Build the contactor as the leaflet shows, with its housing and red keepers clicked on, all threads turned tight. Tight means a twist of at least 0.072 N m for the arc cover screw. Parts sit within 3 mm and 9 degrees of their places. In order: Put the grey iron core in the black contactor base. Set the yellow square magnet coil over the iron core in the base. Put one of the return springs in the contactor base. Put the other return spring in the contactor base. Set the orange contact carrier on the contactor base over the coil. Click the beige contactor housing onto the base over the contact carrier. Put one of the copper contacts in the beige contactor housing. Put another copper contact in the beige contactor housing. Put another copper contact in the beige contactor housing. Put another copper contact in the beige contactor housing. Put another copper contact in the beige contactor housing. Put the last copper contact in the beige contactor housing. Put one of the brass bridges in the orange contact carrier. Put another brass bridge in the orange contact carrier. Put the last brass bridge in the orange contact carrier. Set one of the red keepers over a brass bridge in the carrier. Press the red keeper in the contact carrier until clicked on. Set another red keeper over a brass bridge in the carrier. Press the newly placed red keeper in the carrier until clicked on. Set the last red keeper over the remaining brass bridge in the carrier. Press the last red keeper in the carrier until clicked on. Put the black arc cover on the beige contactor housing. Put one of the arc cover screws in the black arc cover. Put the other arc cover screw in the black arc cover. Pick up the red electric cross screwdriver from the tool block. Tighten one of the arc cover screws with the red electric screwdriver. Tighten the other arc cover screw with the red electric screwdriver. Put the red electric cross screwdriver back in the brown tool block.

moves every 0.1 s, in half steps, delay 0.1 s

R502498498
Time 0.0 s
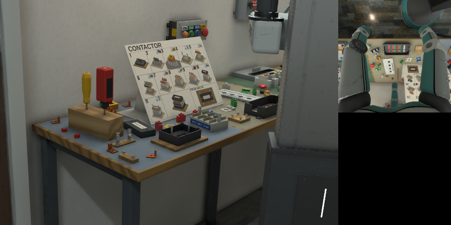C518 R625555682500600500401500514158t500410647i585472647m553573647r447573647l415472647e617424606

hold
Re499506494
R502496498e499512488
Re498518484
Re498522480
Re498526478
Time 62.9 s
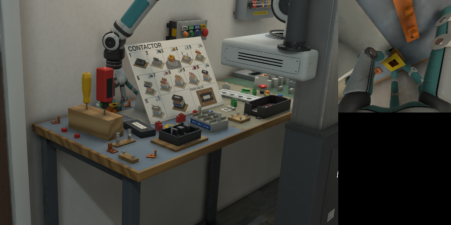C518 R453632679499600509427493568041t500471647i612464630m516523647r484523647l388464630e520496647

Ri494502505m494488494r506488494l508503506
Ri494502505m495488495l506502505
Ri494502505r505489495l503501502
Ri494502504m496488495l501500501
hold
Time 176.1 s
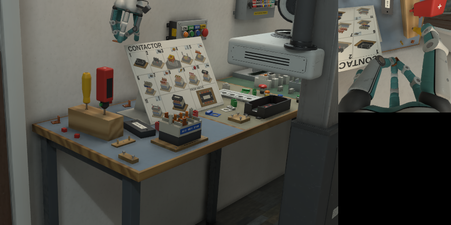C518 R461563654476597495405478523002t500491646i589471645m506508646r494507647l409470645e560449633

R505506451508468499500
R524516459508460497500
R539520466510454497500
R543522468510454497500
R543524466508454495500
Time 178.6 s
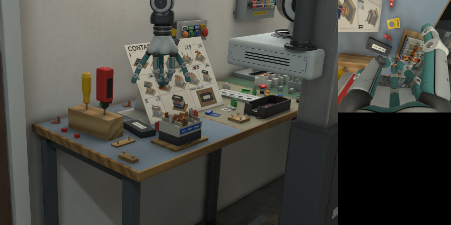C518 R500593619505600493519493402002t500491646i589471645m506508646r494507647l409470645e558449622

R544536482493442495500
R542536480493442495500
R540538482491446495500
R535538485491454495500
R523542492496472496500
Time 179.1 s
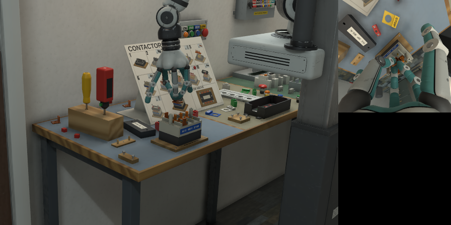C518 R511604614514599492565485426002t500491646i589471645m506508646r494507647l409470645e553452620

R510542497
R502526500
hold
R502498502
hold
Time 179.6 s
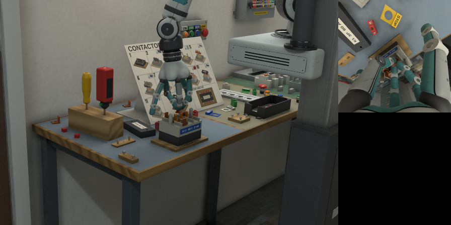C518 R513611613516598492571483432002t500491646i589471645m506508646r494507647l409470645e546457619

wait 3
R502498500
hold
hold
R502498500500498502500
R504500500502496502500
R504502500
R504506500t499509495m490490492r509491493
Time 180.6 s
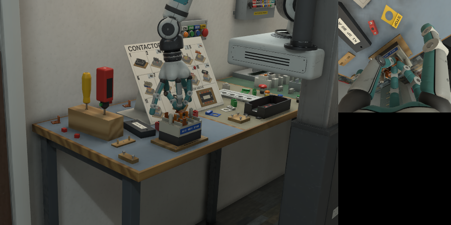C518 R513611613515599493572484432002t500491646i589471645m506508646r494507647l409470645e546457619

R502512502
R502516502
Rt499510494m493492494
R506506497t499512493r507492493
R506504497
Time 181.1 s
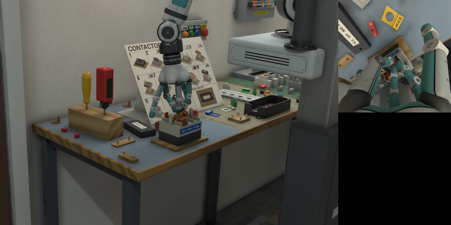C518 R512614614515599493572484433002t500489647i589471645m506506645r494506646l409470645e544459619

hold
R506502499
R506496499
R506490499
R504486500
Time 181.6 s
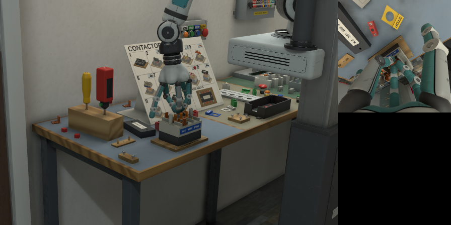C518 R513613614515599493572484432002t500489647i589471645m506505645r494505645l409470645e545458619

R502484500
R502488500
hold
hold
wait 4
R504496500505498510500
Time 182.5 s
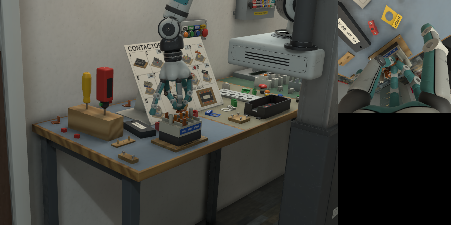C518 R513611613515599493572484432002t500490647i589471645m506506645r494506645l409470645e547457619

R506496499512498519500
R508496499514498523500
R508498501514498523500
R508498499514498523500
R506498497510498519500
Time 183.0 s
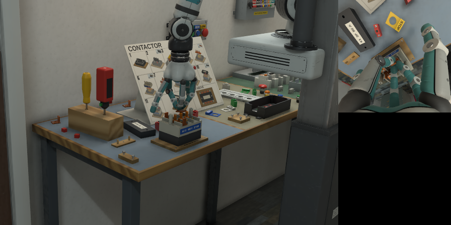C518 R513611614500600503574502433002t500490647i589471645m506506646r494506645l409470645e551454615

R504496500507498513500
R504496500505500510500
hold
hold
hold
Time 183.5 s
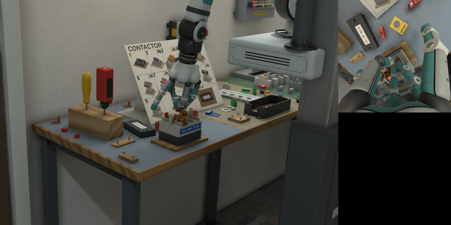C518 R514610613489599509574514434002t500490647i589471645m506506646r494506645l409470645e554452613

R502500502
hold
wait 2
R495496494
R491494487
R488494483500502502500
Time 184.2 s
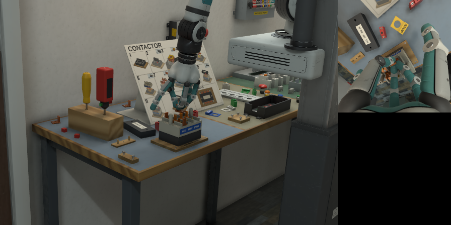C518 R513610613489599509574514434002t500490647i589471645m506506646r494506645l409470645e553452612

R487496485
R487500485
R489504487
R493502493500500502500
hold
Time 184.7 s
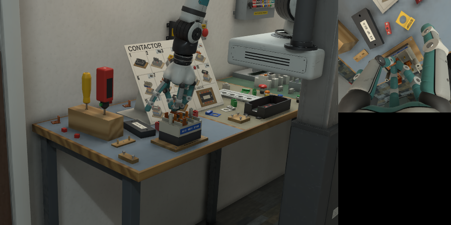C518 R509610609488599510573515434002t500490647i589471645m506506646r494506645l409470645e552453610

hold
hold
hold
R502500500500500502500
R504500500502500504500
R504502500
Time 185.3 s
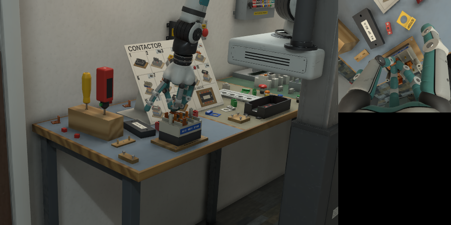C518 R509611608487599510573516434002t500490647i589471645m506506646r494506645l409470645e552453609

R502506500
R502512500
R502516502
R502510502
hold
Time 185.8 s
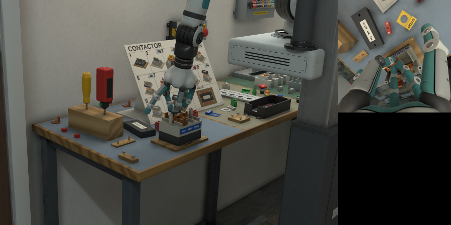C518 R509614608486598511573517434002t500490647i589471645m506506646r494506645l409470645e550455609

hold
hold
hold
hold
R502500502
hold
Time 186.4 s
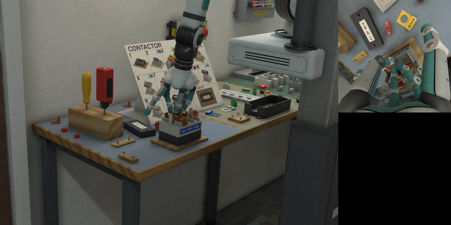C518 R509614608486598511573517434002t500490647i589471645m505506646r494506645l409470645e550455609

hold
hold
Rt500506497m496496497r504496497
Rt500501500m500499500r500499500
Rt500499500m500501500r500501500
hold
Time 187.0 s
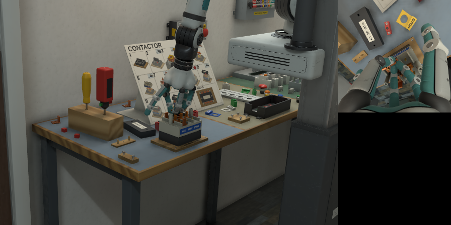C518 R509614609486598511573517434004t500489647i589471645m506507646r493506646l409470645e550455609

Rt500500499m501501499r500501499
Rt500499499r500501499
Rt500496499m502503500r499503499
Rr499502500
Rt500498500i504499498r499502500l496499498
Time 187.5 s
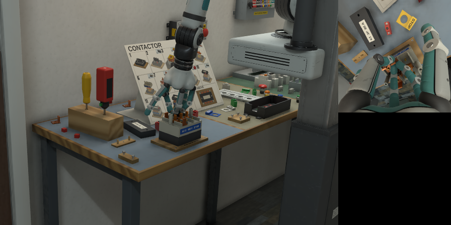C518 R509614609486598511573517434008t500486647i589471645m507508645r492508645l409470645e549455609

Rm502503501
R502482502
R502456502i502499499
R497428510498508500500i509497495r500501501l492497495
R488412525496518500500i513496492r500502501l489497493
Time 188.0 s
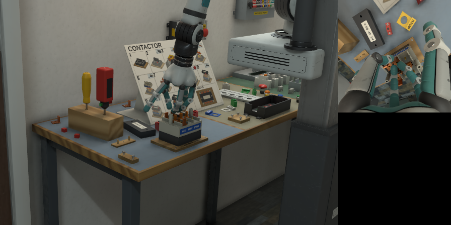C518 R509610609486598511573518434013t500484647i593470643m509511646r491510645l406469643e553453610

R480410546494532501500i512496491l490497493
R468420565490548499500i509497493l493498494
R461430576490556499500i508497493m500501501
R458434580490558499500l495498496
R460432580490558499500i503499497
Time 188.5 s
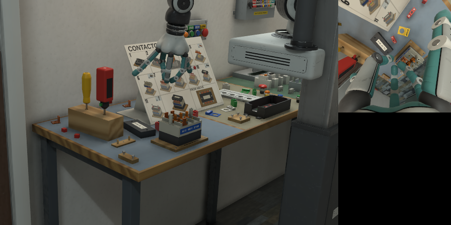C518 R502588622489599508546512412015t500484647i609465632m509512646r491512646l396466637e569443619

R462432580492558497500
R460438584494558497500l496499497
R456446589494558497500l496499496
R455458591494556497500l496499496
R453472595496552496500
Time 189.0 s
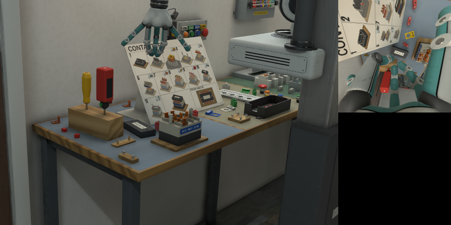C518 R490571644495600504493503400015t500484647i612464630m509513647r491512646l390464632e570443627

R451480597496548498500
R453484597496546498500
R460488584498542496500
R468492565498532496500
R482494542500520500500
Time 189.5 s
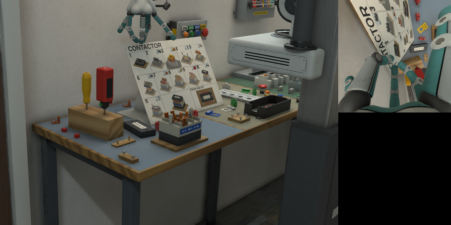C518 R477566669499600500451500413015t500484647i612464630m509513647r491512646l387463629e559450637

R496494518
R502496502
R502498498500500500500
hold
hold
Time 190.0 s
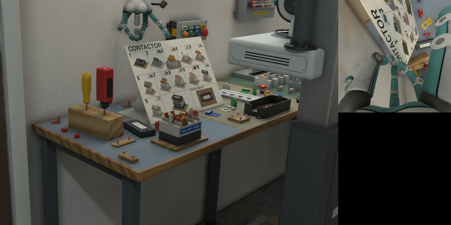C518 R474565675500600500443500418015t500484647i612464630m509513647r491512646l387463629e556452640

hold
hold
R504496500
R504496498
R504496498
hold
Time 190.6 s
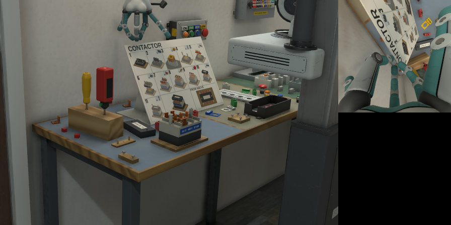C518 R474565674500600500443500418015t500484647i612464630m509513647r491512646l387463629e556452640

hold
Ri499500500r500501501l502501501
Ri489504508l512504509
Ri478507515r500501500l522507515
Ri477507514l523507514
Ri476508512l524508512
Ri475508509l525508509
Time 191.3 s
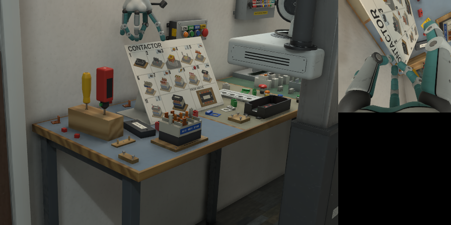C518 R474565674500600500443500418016t500484647i590471644m509513647r491513647l410471644e557452640

Ri475508507l525508507
Ri474508504l526508504
Ri474508502l526508502
Ri475508499l525508499
Ri475508497l525508497
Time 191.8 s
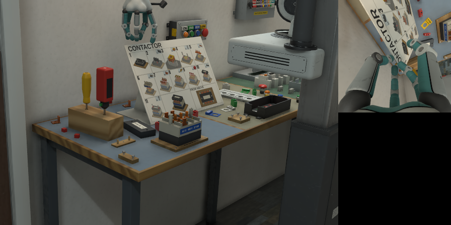C518 R474565674500600500443500418016t500484647i551483653m509513647r491513647l449483653e557452640

Ri476508495l524508495
Ri481506495l519506495
hold
Rl505502498
hold
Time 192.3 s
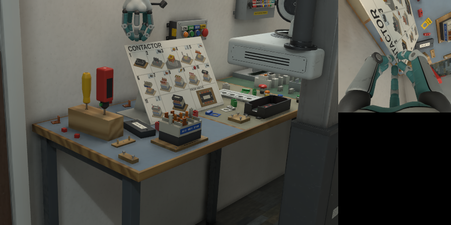C518 R474565674500600500443500418016t500484647i522492647m509513647r491513647l478493647e557452640

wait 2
R498502478501498508500
R494504454502494516500
R491506445502492518500
R489508445502492518500
R489512445502492518500
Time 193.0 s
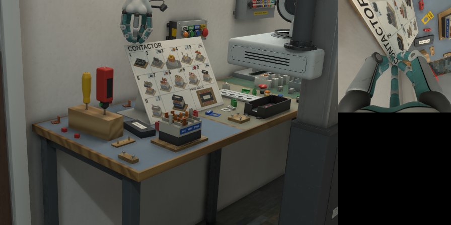C518 R472566667491600501446496416016t500484647i521493647m509513647r491513647l479493647e559450636

R487512447502492518500
R485514449502492516500
R479518454501490512500
R472524462499486506500
R463528473498484502500
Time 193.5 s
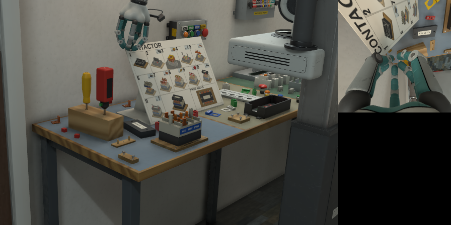C518 R466571652477597501455490411016t500484647i521493647m509513647r491513647l479493647e559449631

R456530486498484496500
R453528494495484492500
R454530498495484490500
R456532500495484490500
R458532500495484492500
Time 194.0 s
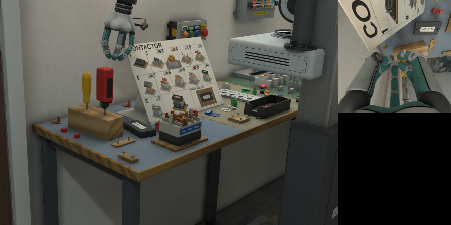C518 R455579649482598495467489406016t500484647i521493647m509513647r491513647l479493647e547458633

R458534502495486492500
R458536502495486492500
R462538504495488494500
R469542513494490497500
R480542522492494499500
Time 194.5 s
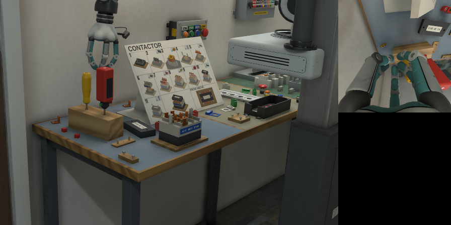C518 R443589649491599489479487403016t500484647i521493647m509513647r491513647l479493647e533473636

R497540532492500501500
R514534541492506503500
R524528544492512505500
R529524545495514507500
R531522545495514507500
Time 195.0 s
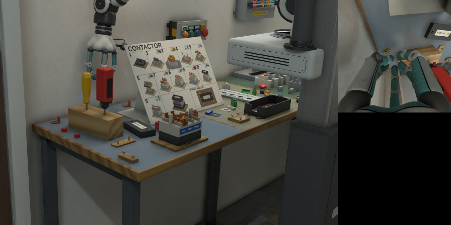C518 R443600658490598481477480405016t500484647i521493647m509513647r491513647l479493647e530481643

R532522545494514505500
R534522545496514502500
R534520545496516502500
R536520543498516500500
R536518543498516498500
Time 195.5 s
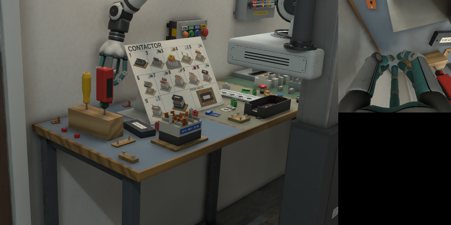C518 R450607670484596479466474410016t500484647i521493647m509513647r491513647l479493647e533481651

R538516543500516496500
R538516543500518496500
R538518541500520496500
R536520541500524496500
R534522541500528496500
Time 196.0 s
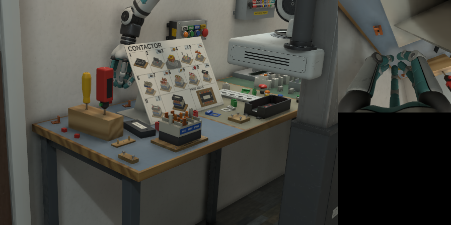C518 R461613682483597481448475418016t500484647i521493647m509513647r491513647l479493647e536482659

R532526543498532498500
R530530541496538500500
R528532539496542500500
R523530534496542500500
R519526528496536500500
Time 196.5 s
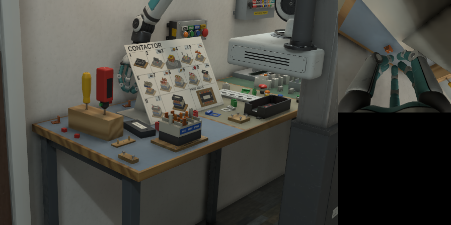C518 R467620693479596484426474438016t500484647i521493647m509513647r491513647l478493647e538484664

R511516515496520500500
hold
hold
R502496500502500500500
hold
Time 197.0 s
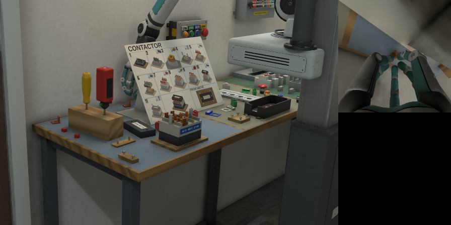C518 R469624696477596485417472452016t500484647i521493647m509513647r491513647l479493647e538486667

hold
hold
R498516496498502500500
R493534495498504500500
R493538495
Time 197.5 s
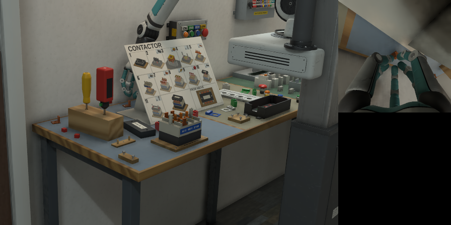C518 R469626696477596485416472453016t500484647i521493647m509513647r491513647l479493647e538487667

R496528496
R500516496
hold
hold
hold
Rt500508498m495494496r504494497
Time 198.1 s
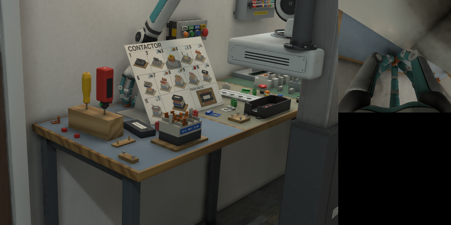C518 R468632695477596485416472454016t500484647i521493647m509513647r491513647l479493647e535493667

hold
Rt500508498m496494497
Rt500508497m496495497r504495497
Rt500508497m496495497
Rt500508497m496495496r505495497
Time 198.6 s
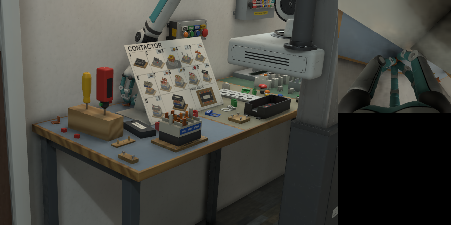C518 R468632695477596485416472454004t500491646i521493647m506508645r493509645l479493647e535493667

Rt500509496
hold
hold
R502492500m495494496
R502484500r504494496
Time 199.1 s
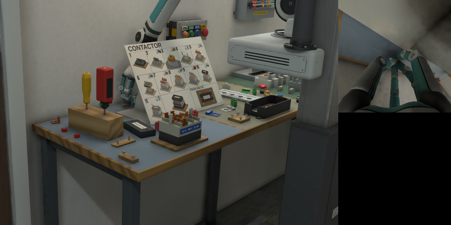C518 R468632695477596485416472454004t500492646i521493647m506509645r493509645l479493647e535493667

R502472496502496496500
R501462492501490492500
R501452486501484488500
R498448480501482486500
R494446476501482486500
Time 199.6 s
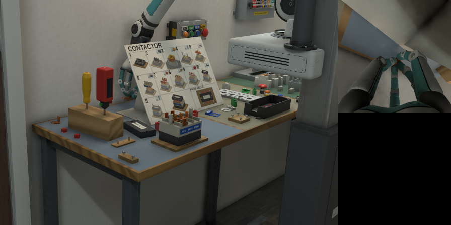C518 R467623693485598484418478446004t500492646i521493647m506509645r493509645l479493647e536488665

R489452473501482486500
R479468466501486490500
R468486459504492496500
R464500457504498500500
R462502457504500502500
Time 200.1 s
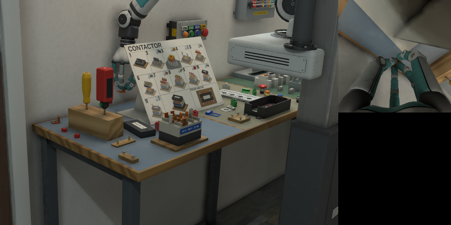C518 R460615683495599486424487436004t500492646i521493647m506509645r493509645l479493647e532486656

R464504459504500502500
R464502459504500502500
R464504457504500502500
R462504457504500504500
R462504459504500504500
